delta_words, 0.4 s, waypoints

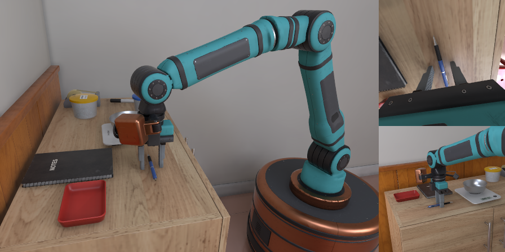R -84 390 638, 0 100 0, 96 -1 28, 41. Camera 403, 2 39 92, 100 -5 0

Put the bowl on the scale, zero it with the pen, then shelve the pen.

R near 1 tipaway 0 close 40
